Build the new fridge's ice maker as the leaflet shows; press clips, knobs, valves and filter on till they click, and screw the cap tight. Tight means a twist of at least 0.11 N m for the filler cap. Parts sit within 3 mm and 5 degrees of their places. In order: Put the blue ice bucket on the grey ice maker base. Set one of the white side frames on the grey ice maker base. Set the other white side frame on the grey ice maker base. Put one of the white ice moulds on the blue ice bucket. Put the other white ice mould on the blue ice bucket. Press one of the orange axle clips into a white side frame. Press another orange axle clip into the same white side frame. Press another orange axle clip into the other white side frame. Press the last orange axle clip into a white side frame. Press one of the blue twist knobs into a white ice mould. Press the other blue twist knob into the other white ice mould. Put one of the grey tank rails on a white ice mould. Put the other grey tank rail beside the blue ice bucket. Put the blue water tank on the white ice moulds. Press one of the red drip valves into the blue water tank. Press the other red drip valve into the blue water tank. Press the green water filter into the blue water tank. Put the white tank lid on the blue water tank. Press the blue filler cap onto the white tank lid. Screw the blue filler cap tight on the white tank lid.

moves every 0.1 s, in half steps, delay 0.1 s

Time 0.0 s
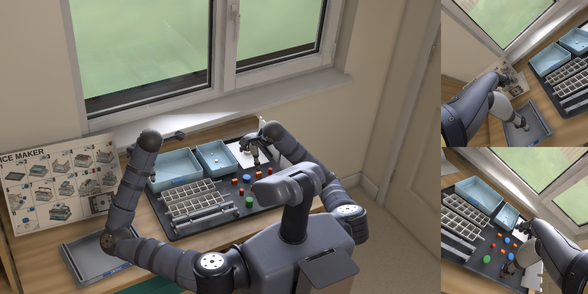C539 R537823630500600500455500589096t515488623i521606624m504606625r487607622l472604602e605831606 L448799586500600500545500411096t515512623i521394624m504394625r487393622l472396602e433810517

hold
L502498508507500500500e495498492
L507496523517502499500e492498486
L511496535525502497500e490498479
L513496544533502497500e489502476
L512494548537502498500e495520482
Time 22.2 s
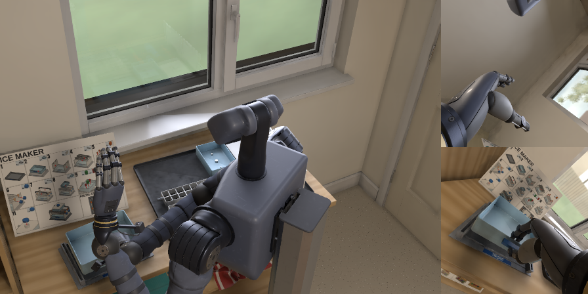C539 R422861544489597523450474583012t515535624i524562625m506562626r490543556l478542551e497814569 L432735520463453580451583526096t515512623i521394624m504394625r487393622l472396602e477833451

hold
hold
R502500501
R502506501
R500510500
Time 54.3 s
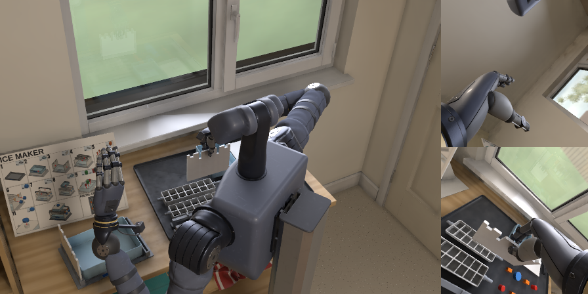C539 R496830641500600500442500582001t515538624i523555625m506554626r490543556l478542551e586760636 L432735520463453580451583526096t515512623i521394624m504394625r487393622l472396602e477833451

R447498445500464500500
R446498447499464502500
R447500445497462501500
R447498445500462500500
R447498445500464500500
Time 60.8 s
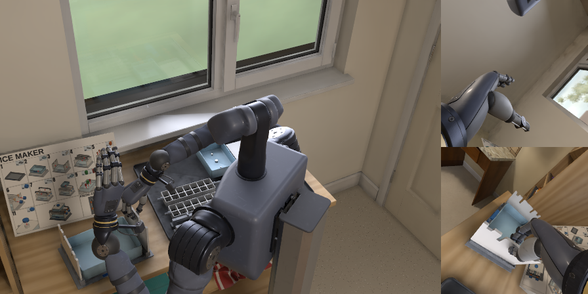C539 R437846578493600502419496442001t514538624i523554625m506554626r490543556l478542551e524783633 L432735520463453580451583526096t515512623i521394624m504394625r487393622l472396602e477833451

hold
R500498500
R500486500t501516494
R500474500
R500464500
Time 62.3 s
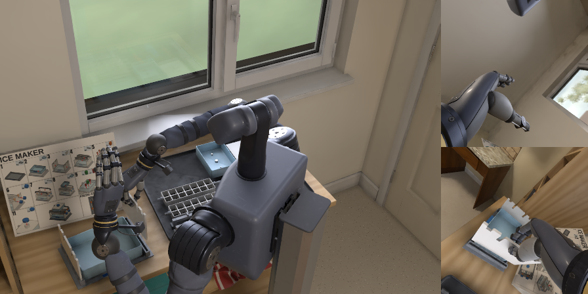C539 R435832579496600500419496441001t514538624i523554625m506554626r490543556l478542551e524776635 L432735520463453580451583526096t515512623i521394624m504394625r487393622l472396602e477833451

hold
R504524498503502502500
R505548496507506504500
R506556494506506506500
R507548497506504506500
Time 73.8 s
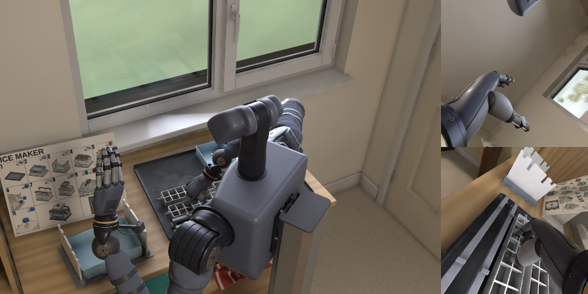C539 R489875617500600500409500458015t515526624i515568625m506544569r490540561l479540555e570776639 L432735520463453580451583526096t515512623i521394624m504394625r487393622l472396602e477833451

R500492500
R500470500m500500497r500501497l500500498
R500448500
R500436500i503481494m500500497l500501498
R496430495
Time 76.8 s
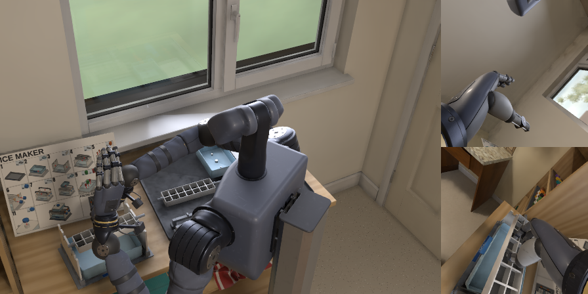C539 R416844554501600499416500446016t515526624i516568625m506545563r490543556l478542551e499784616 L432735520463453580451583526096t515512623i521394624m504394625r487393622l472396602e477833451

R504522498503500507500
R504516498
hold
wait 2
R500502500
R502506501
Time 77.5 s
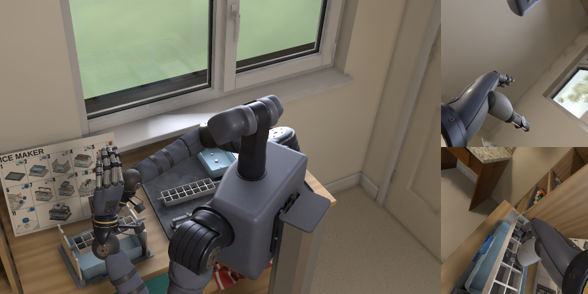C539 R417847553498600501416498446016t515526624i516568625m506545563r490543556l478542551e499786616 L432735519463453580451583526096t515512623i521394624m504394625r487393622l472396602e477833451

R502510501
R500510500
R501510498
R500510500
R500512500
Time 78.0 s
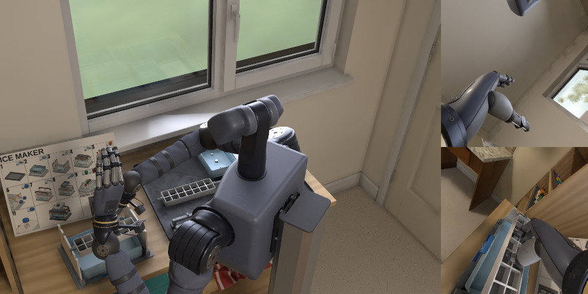C539 R417850553498600501416498446016t516526624i516568625m506545563r490543556l478542551e500788615 L432735520463453580451583526096t515512623i521394624m504394625r487393622l472396602e477833451

R500512500
R500510500
R500510500
R500510500
R500510500
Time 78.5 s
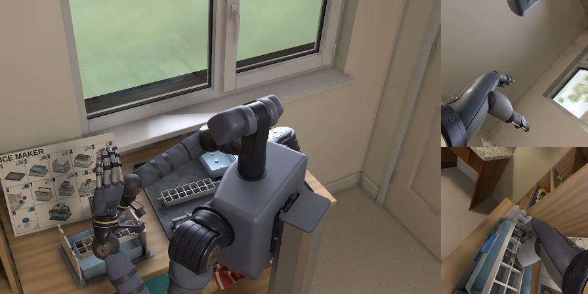C539 R417853553498600501416498446016t516526624i516568625m506545563r490543556l478542551e500789614 L432735520463453580451583526096t515512623i521394624m504394625r487393622l472396602e477833451

R502510501
R502510501
R500508500
hold
hold
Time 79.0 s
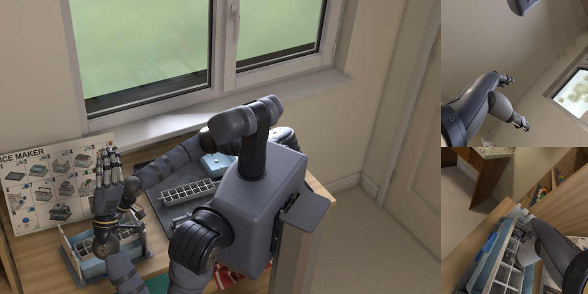C539 R417855553498600501416498446016t515526624i516568625m506545563r490543556l478542551e500791614 L432735520463453580451583526096t515512623i521394624m504394625r487393622l472396602e477833451

R500500500
Rt501515496i502486496
Rt500505499i500495499
R501500498t500499500i500501500
Rt500498500i500502500
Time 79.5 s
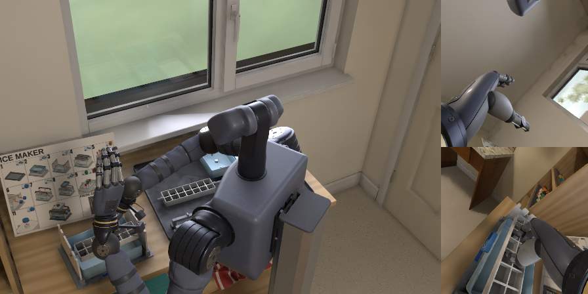C539 R417855553498600501416499446016t515526624i516569625m506545563r490543556l478542551e500790614 L432735520463453580451583526096t515512623i521394624m504394625r487393622l472396602e477833451

R500500500t500497500i500503500
Rt500496500i500504500
Ri500503500
Rt500497500m500499504r500499504l501498502
R500496500m500500506l500499503
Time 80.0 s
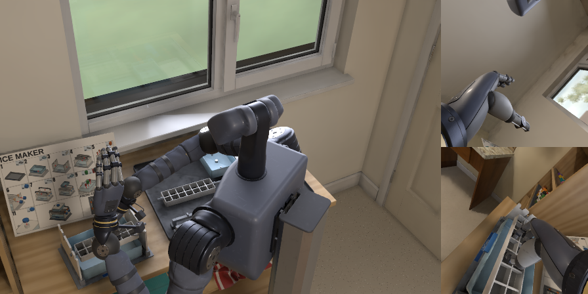C539 R417855553498600501416499446023t515521624i515573625m506545563r490543556l478542551e500791614 L432735519463453580451583526096t515512623i521394624m504394625r487393622l472396602e477833451

R500482500m500500507r500498507l501498505
R500468500m500500506r500500504l500499504
R500464500i500501500m500499505r500501503
R500468500r500500502l500500502e496480510
R500480500m500500502
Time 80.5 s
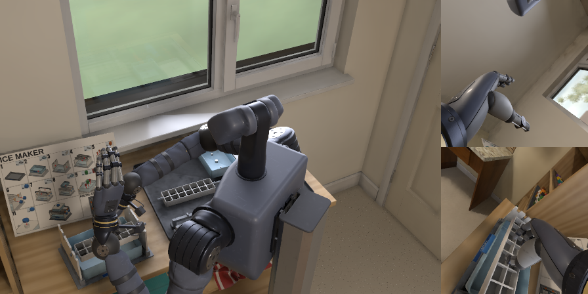C539 R417850553498600501416498446025t515519624i515574625m506544572r490542563l478540557e500788615 L432735519463453580451583526096t515512623i521394624m504394625r487393622l472396602e477833451

R502494501500500500500l501500502
Rr500499501
R500500500
Rr500499501
hold
R503496502
R514480516
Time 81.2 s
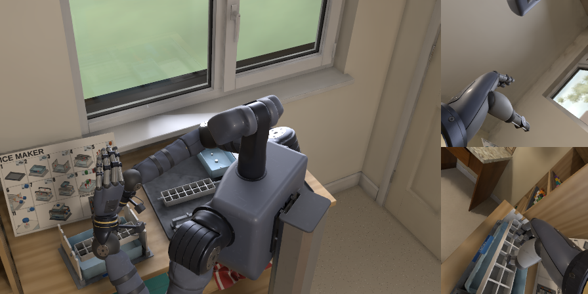C539 R417848553497600501416498446025t515519624i515575625m506543574r490540566l479539559e500786616 L432735519463453580451583526096t515512623i521394624m504394625r487393622l472396602e477833451

R525464535500502500500
R541458555
R556460569498504499500
R562470577e574470559
R563480580501504498500
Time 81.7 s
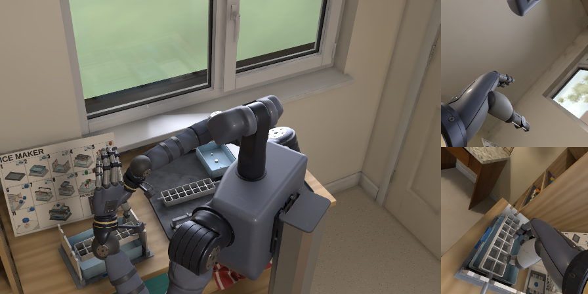C539 R425839564497600500415498448025t515519624i515575625m506543574r490540566l479539559e510782626 L432735519463453580451583526096t515512623i521394624m504394625r487393622l472396602e477833451

R564490581
R564498581499502497500
R564500581498504499500
R564500581
R566504582499502497500
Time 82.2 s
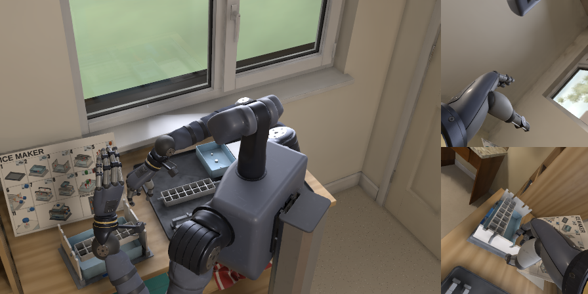C539 R445836589498600500413498451025t515519624i515575625m506543574r490540566l479539559e538775640 L432735520463453580451583526096t515512623i521394624m504394625r487393622l472396602e477833451

R564510581499502497500e579476514
R562520577501504498500e579478510
R560528576500504500500e572486503
R559538575498504499500
R557548574
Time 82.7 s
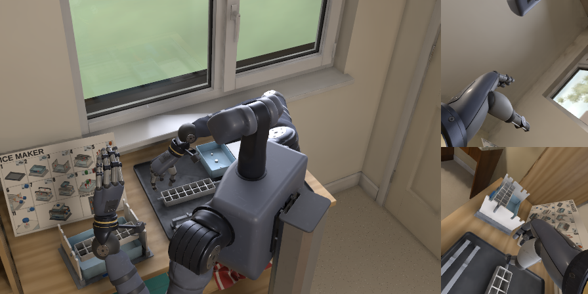C539 R462841611498600500411499454025t515519624i515575625m506543574r490540566l479539559e558771642 L432735519463453580451583526096t515512623i521394624m504394625r487393622l472396602e477833451

R554558568501502498500
R550564563501504498500
R547566561
R545566560500502500500
R537556547500502500500
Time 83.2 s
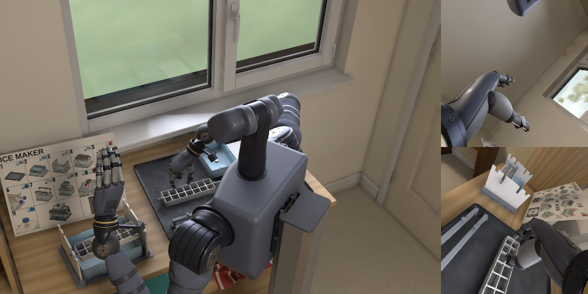C539 R476858629499600500410499456025t515519624i515575625m506543574r490540566l479539559e567774640 L432735519463453580451583526096t515512623i521394624m504394625r487393622l472396602e477833451

R528540534501502498500
R515520517
hold
hold
hold
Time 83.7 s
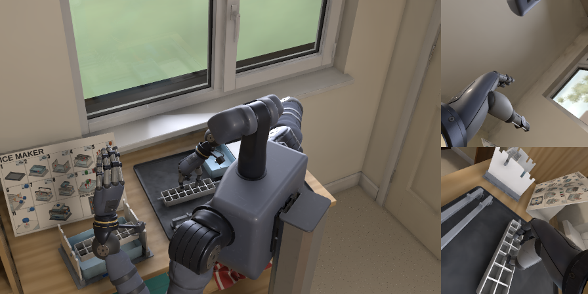C539 R481865635500600500410500457025t515519624i515575625m506543574r490540566l479539559e568775639 L432735520463453580451583526096t515512623i521394624m504394625r487393622l472396602e477833451

hold
R497514501
R497530501500502500500
R497534501
R499532502e487514499
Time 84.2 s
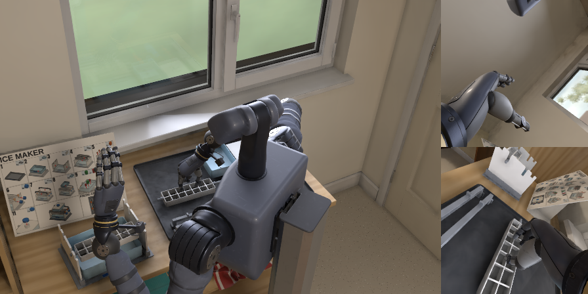C539 R481868635500600500409500458025t515519624i515575625m506543574r490540566l479539559e567777639 L432735520463453580451583526096t515512623i521394624m504394625r487393622l472396602e477833451

R498530499e487512499
R500526500
R501516498
hold
hold
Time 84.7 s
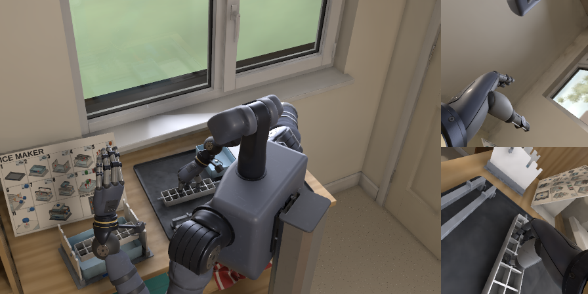C539 R480875636500600500409500458025t515519624i515575625m506543574r490540566l479539559e564781638 L432735520463453580451583526096t515512623i521394624m504394625r487393622l472396602e477833451

Rt500504500i500496500
Ri500495500
Rt500504500i500495500
Rt500504500i500495500
Ri500495500
Rt500499500i500499500
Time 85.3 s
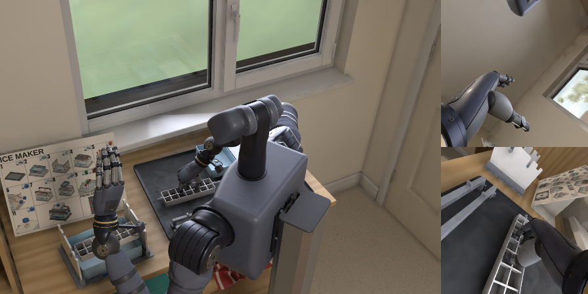C539 R480875635500600500409500458018t515523624i515569626m506543574r490540566l479539559e564781638 L432735520463453580451583526096t515512623i521394624m504394625r487393622l472396602e477833451

Rt500506499i500493498m500500499r500500499
Rt501514497i502486496m500500497r500500497l500500497
Rt502520495i503481494
Rm500500497r500500497
Rt502520494i502481494m500500497r500500497l501501498
Rm500500497l501501498
Rt502519495m500500497r500500497l501501498
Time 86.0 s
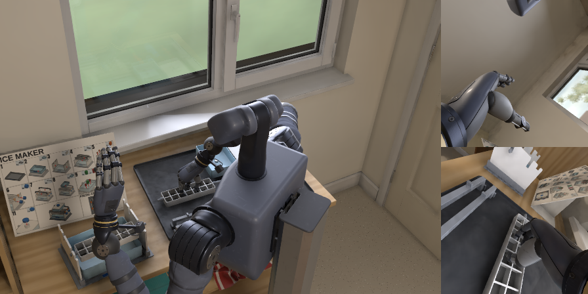C539 R481875636500600500409500458016t515525624i516567625m506544570r490540562l479540556e564781638 L432735520463453580451583526096t515512623i521394624m504394625r487393622l472396602e477833451

R500496500m500500497l500500498
R500474500m500500497r500501497l500500498
R500450500
R500436500m500500497l500501498
R497428498
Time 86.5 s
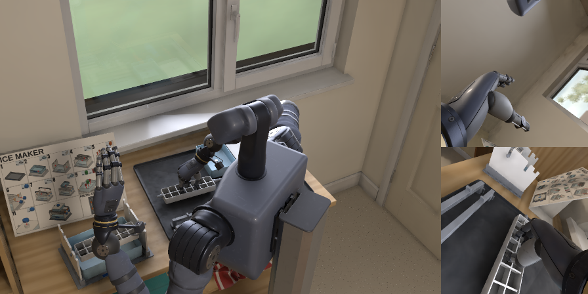C539 R480870636500600500409500458016t515525624i515567625m507544565r490541558l479541553e566778639 L432735520463453580451583526096t515512623i521394624m504394625r487393622l472396602e477833451

R482422484500498500500m500501498r499501499
R462420466498496499500
R445426453498496499500e475478510
R434434444500496500500r500502499
R430442439500496500500
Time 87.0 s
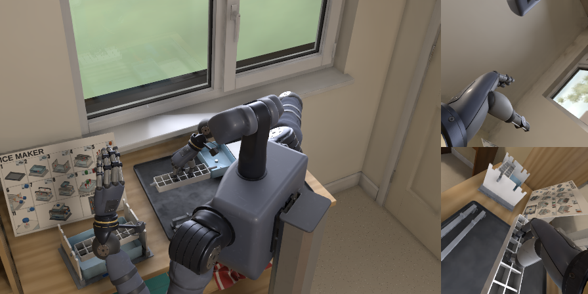C539 R473850629500600500410500456016t515525624i515567625m506545563r490542557l478541551e566770641 L432735520463453580451583526096t515512623i521394624m504394625r487393622l472396602e477833451

R429446436500496500500
R428450435500496500500
R424458433
R421470431500496500500
R419482430e409504490
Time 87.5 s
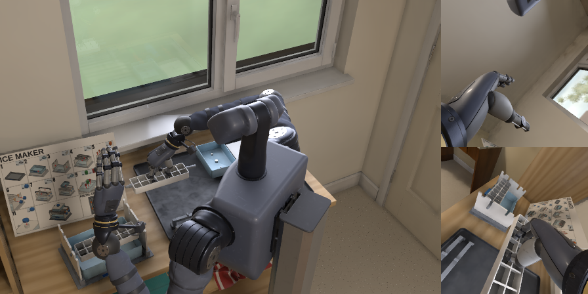C539 R454836612500600500412500453016t515525624i515567625m506545563r490543556l478541551e549771642 L432735520463453580451583526096t515512623i521394624m504394625r487393622l472396602e477833451

R419490430499496502500e406504483
R419498430
R420504428502496501500
R420508428502496501500
R419512430t501519494
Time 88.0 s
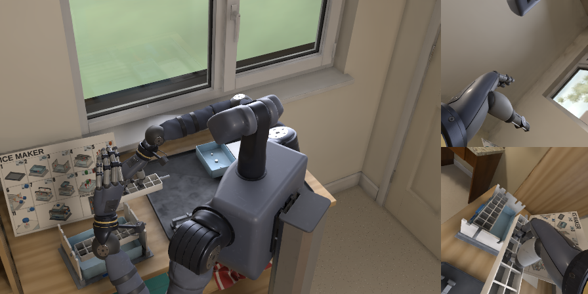C539 R429834590501600500414501449016t515525624i515567625m506545563r490543556l478541551e518774634 L432735520463453580451583526096t515512623i521394624m504394625r487393622l472396602e477833451

R419516430499498502500e413514447
R422520429499496502500e414510441
R428524435502496501500
R450532456
R475538477
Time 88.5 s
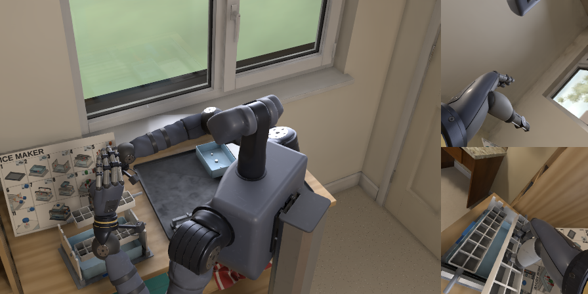C539 R410839573501600500415501447016t515525624i515567625m506545563r490543556l478541551e500777621 L432735520463453580451583526096t515512623i521394624m504394625r487393622l472396602e477833451

R493526493499498502500
R499508502
hold
hold
hold
